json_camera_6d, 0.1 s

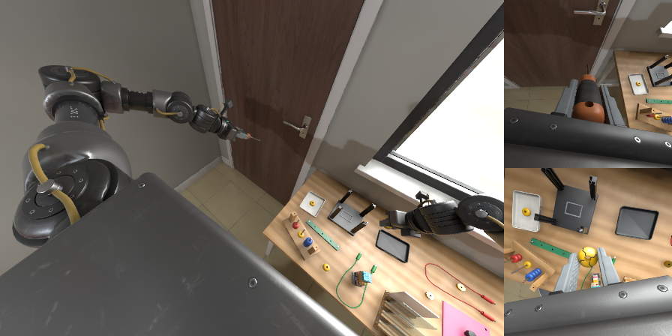R 503 210 619, 6 40 92, 97 20 -15, 29. L -41 -150 738, 61 8 79, 56 65 -51, 32. Base. Camera 869, 0 -62 -79
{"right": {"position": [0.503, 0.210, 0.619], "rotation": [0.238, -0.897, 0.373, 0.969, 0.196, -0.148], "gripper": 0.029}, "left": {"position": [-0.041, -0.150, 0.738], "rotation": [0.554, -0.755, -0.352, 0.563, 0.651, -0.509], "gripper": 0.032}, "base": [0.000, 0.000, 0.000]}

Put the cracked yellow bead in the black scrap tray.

{"right": {"position": [0.565, 0.201, 0.597], "rotation": [0.379, -0.860, 0.341, 0.919, 0.307, -0.247], "gripper": 0.024}, "left": {"position": [-0.041, -0.150, 0.738], "rotation": [0.553, -0.755, -0.353, 0.564, 0.651, -0.509], "gripper": 0.000}, "base": [0.000, 0.000, 0.000]}
